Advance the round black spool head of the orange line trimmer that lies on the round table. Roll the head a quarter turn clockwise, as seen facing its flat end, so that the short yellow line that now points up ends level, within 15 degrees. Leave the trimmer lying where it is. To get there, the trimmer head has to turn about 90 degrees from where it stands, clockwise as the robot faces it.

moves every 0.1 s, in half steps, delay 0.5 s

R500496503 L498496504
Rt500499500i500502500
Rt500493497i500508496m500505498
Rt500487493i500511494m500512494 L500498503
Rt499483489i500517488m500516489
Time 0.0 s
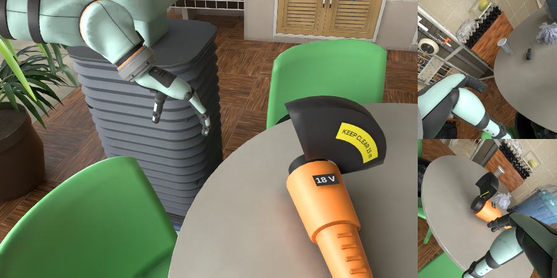C540 R480587366500600500594500467081t513490603i518589604m503590605e387523368 L575543434500600500406500533081t513510603i518411604m503410605e550492517

Rt500486489i500516489m500515489
Rt500491492i500511491m500511491
Ri500506494m500506495
hold
Ri500499500m500499500
R497522502498498501500t500505505i500491508m500493506e500524497
R496560505497498502500t500510508i500488509m500488509e502564496
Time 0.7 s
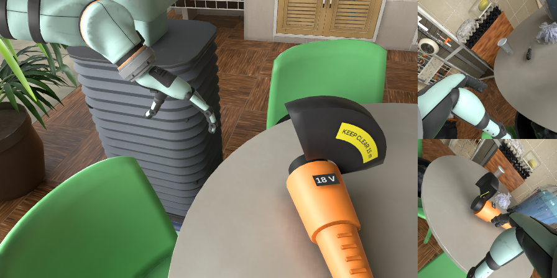C540 R480587366500600500594500467081t512471592i518606594m503607594e387523368 L575543434500600500406500533081t513510603i518411604m503410605e550492517

R519570515495494509500t500511508i500493505m500489508e540570469
R553556530491486517500t500508505i500494503m500494503e597534430 L498496501
R566538533486482521500t500502502m500500499e632498418
R562522525484484522500t500502500i500490504m500497500e620510440 Le500502497
R560514522484484522500t500497498i500499501m500499502e601558464
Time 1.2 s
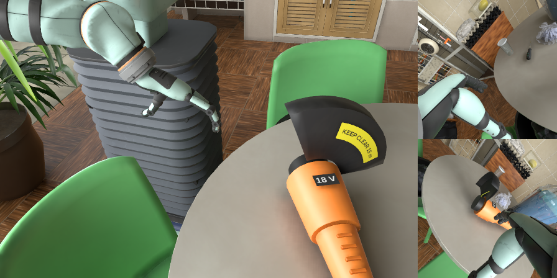C540 R480589366500600500595500467081t513470590i518608592m503609592e387525368 L575543434500600500406500533081t513510603i518411604m503410605e550492517

R562510525484482522500t500501500m500499502
R564510527484480522500t500507503i500498501m500499501
R570508525484480525500t500499500i500502499m500499500 L497496502
R573508522484480525500t500499500i500502499
R574506521483480523500t500498499m500501500
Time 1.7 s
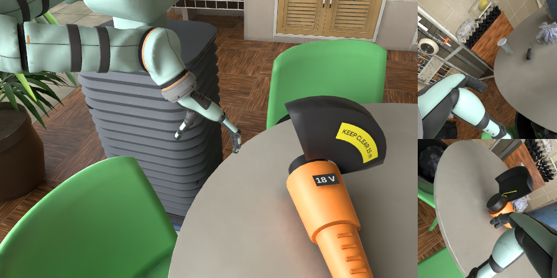C540 R494604371482597486597515479081t513481598i518594601m503598599e416539352 L575543433500600500406500533081t513510603i518411604m503410605e550492517

R572506521483480523500
R568504516483480523500
R570502512483480523500
R570502509484480522500
R569502505484480522500
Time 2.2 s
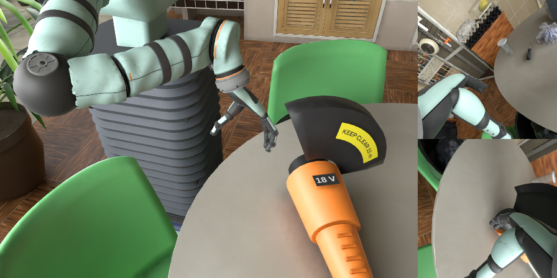C540 R512608376464587467593536493081t513481599i518597600m503597601e447559353 L575543434500600500406500533081t513510603i518411604m503410605e550492517

R569504497483480523500
R568502493483480523500
R566502487484480522500
R553500484486484518500
R525498490
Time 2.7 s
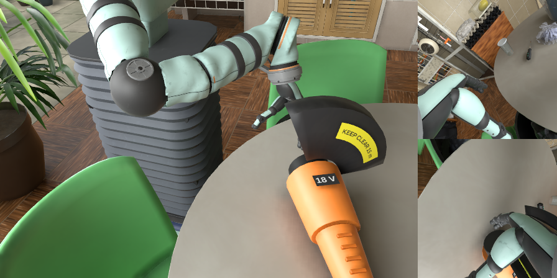C540 R532610379453570446582557502081t513482599i518597599m503598601e474563362 L575543434500600500406500533081t513510603i518411604m503410605e550492517

hold
R496496501500498497500
hold
R498498501500500500500
hold
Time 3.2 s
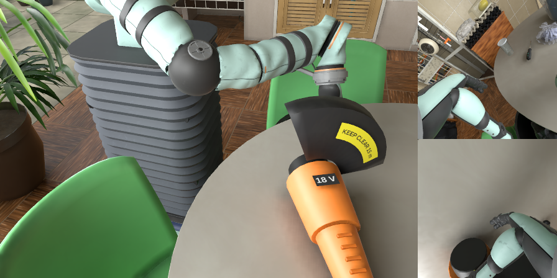C540 R549611375450550430568574505081t513482599i518597599m503598601e490562373 L575543434500600500406500533081t513510603i518411604m503410605e550492517

hold
hold
hold
R497494502
R497494502
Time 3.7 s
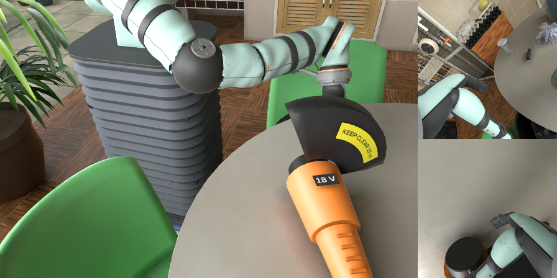C540 R549611375451551429568573505081t513482599i518597599m503598601e490562373 L575543434500600500406500533081t513510603i518411604m503410605e550492517

R497494502
hold
hold
R487510487
R477522470
R473524465
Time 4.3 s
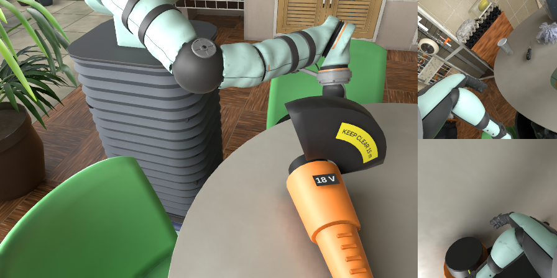C540 R549610375451551429568573505081t513482599i518597599m503598601e490562372 L575543434500600500406500533081t513510603i518411604m503410605e550492517

R474522467
R479516473
R487510483
R490506490
R492502493
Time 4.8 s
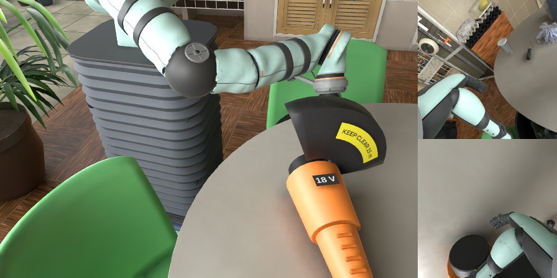C540 R545615369451551429568573505081t513482599i518597599m503598601e485564370 L575543434500600500406500533081t513510603i518411604m503410605e550492517

R495500496
hold
hold
hold
Rt500505503i500495503m500494503
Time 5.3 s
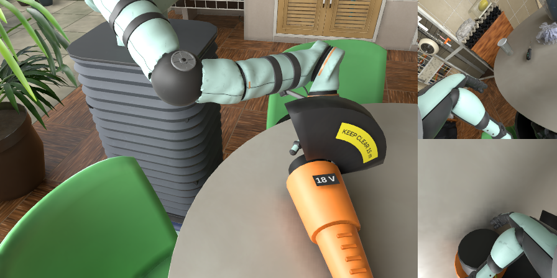C540 R542618364451551429568573505081t513482599i518597599m503598601e482564367 L575543434500600500406500533081t513510603i518411604m503410605e550492517

Rt500510505i500490505m500489504
Rt500510505i500488505m500488504
Rt500509503i500489503m500489502
Rt500510502i500492502m500493501
Rt500499500i500495501m500494501
Rt501500500m500500501
Rt501506502i500494501m500498500
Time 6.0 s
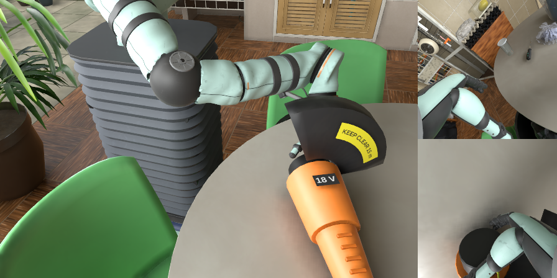C540 R541619364451551429568573505081t512485601i518593602m503593603e481564367 L575543434500600500406500533081t513510603i518411604m503410605e550492517

Rt501514503i500492501m500498500
Rt500514503m500497500
R497496502499500496500t499515503i499492501m500494500
R498496504500500487500i499491501m500493500
R497496502501500479500
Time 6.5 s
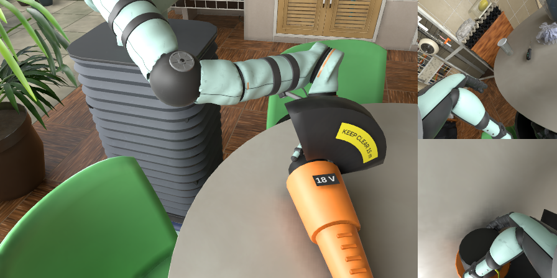C540 R541619364451551429568573505080t513490603i518582605m503583606e481565367 L575543434500600500406500533081t513510603i518411604m503410605e550492517

R497494502502500470500t501513503
R496494501501500466500
R496494501501500466500
R496494501501500466500
R496494501503500465500
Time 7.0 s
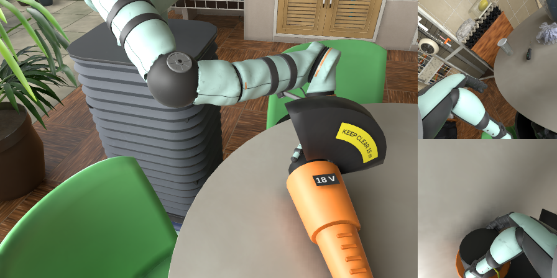C540 R541619364455554429573568506076t512493604i518580606m503582605e478565365 L575543434500600500406500533081t513510603i518411604m503410605e550492517

R496496501503500465500
R494496502500500464500
R494496502500500464500
R496496501503500465500
R496496501503500465500
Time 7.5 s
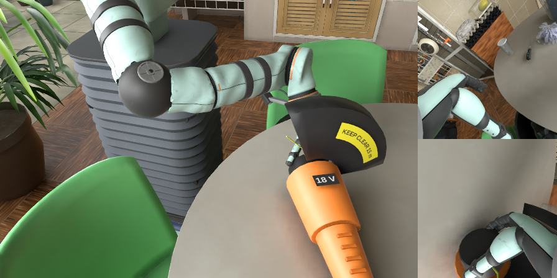C540 R541618364472566430589545507076t512492604i518580606m503582605e468565360 L575543434500600500406500533081t513510603i518411604m503410605e550492517

R496498501501500466500
R496498501501500466500
R496498501503500465500
R496498501503500465500
R496498501500502464500
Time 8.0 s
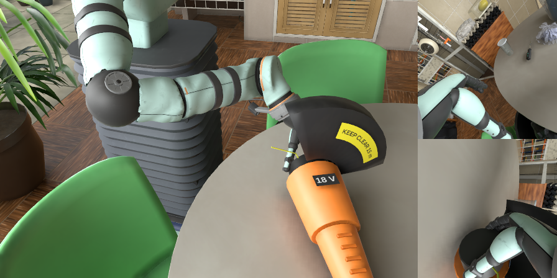C540 R541618364496574432599512508076t512492604i518580606m503582605e456566357 L575543434500600500406500533081t513510603i518411604m503410605e550492517

R496498501500502464500
R496498501503500465500
R496500501503500465500e477522516
R496500501500500464500
R497500502501500469500
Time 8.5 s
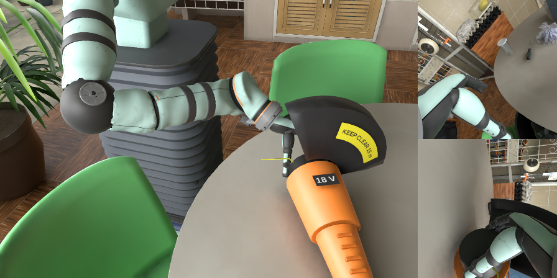C540 R541618364524572435597475507076t512492604i518580606m503581605e443571359 L575543434500600500406500533081t513510603i518411604m503410605e550492517

R497500502502500476500
R497498502499500483500
hold
hold
hold
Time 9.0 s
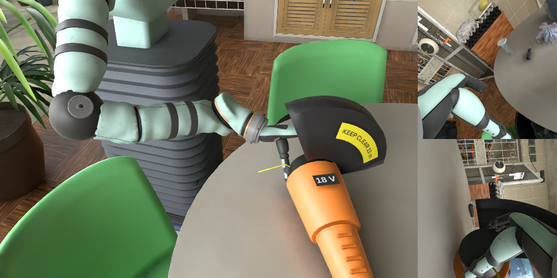C540 R541618364546562436583445506076t512492604i518580606m503581605e436578364 L575543434500600500406500533081t513510603i518411604m503410605e550492517

Rt500507502i500495500m501497500
Rt501500500i500499500m500499500
Rt500499500i500501500m500501500
Rt500499499i500501500m500502500
Rt500498499i500503500m500502500
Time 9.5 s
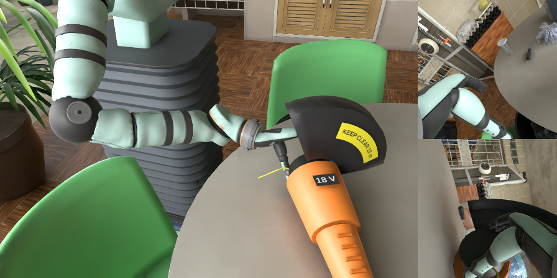C540 R541618364552557437577436506076t512492604i518580606m503581605e434580366 L575543434500600500406500533081t513510603i518411604m503410605e550492517

Rt500497499i500503500m500503500
Rt500492496i500511497m500510498
Rt500492496i500511496m501511497
Rt501496498i500509496
hold
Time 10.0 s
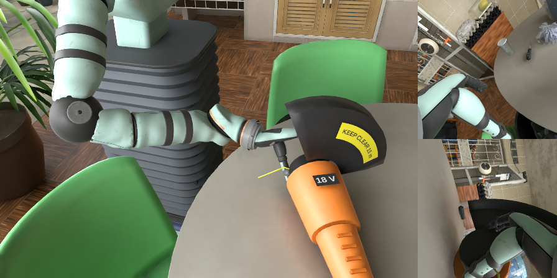C540 R541618364552557437577436506079t512491604i518581605m503583605e434580366 L575543434500600500406500533081t513510603i518411604m503410605e550492517

R495494506
R486488518
R479478534
R472470549
R469468562e484510512
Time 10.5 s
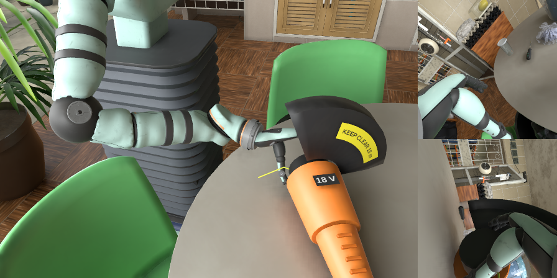C540 R541618364552557437577436506081t512483600i518593602m503594603e434580366 L575543434500600500406500533081t513510603i518411604m503410605e550492517

R471468573e489516519
R473468576e491522525
R477470571e494526528
R482478552e497520522
R491488525e500510510
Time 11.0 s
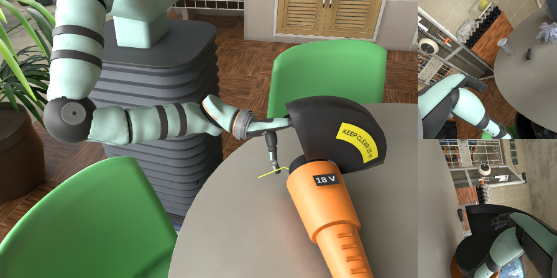C540 R535614373552557437577437506081t513483600i518595601m504595602e430581367 L575543434500600500406500533081t513510603i518411604m503410605e550492517

Re502502503
hold
hold
hold
hold
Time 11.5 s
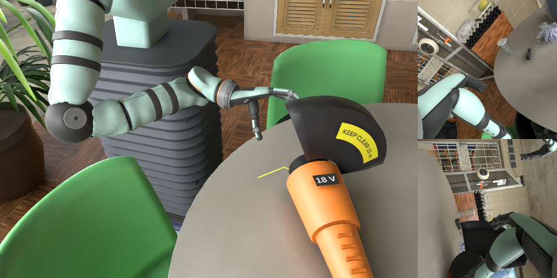C540 R529607390552557437577437506081t513483600i518595601m504595602e428586373 L575543434500600500406500533081t513510603i518411604m503410605e550492517

hold
hold
hold
hold
hold
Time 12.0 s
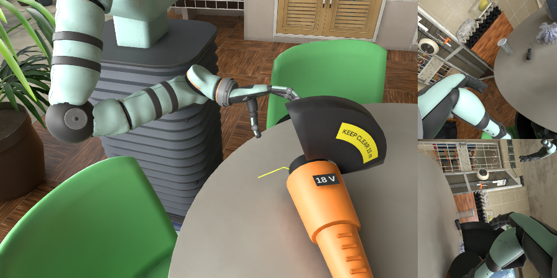C540 R529607390552557437577436506081t513483600i518595601m504595602e428586373 L575543434500600500406500533081t513510603i518411604m503410605e550492517

hold
hold
hold
hold
hold
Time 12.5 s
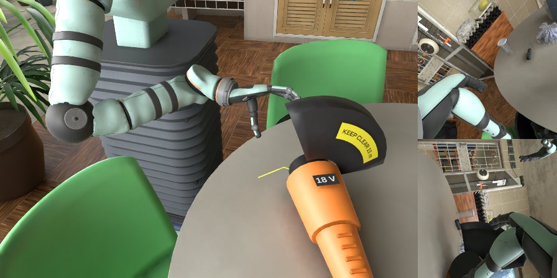C540 R529607390552557437577436506081t513483600i518595601m504595602e428586373 L575543434500600500406500533081t513510603i518411604m503410605e550492517

done
